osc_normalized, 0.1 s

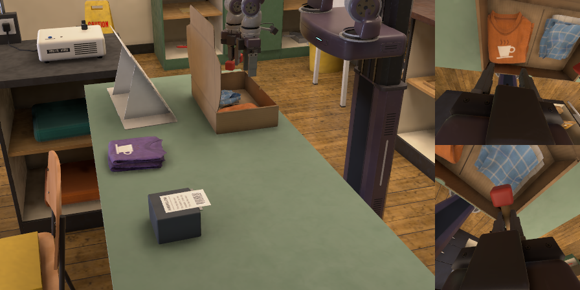R 399 -166 137, 0 -1 -100, 83 -56 0, 15. L 410 85 189, 1 1 -100, -2 -100 -1, 56. Base. Camera 910 1769 815, -20 -86 -47, -97 23 -1

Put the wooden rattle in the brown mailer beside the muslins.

[-0.016, 0.037, -0.006, -0.001, 0.001, 0.107, 0.85, 0.000, 0.000, 0.000, 0.000, 0.000, 0.000, -0.18, 0.000, 0.000, 0.000]
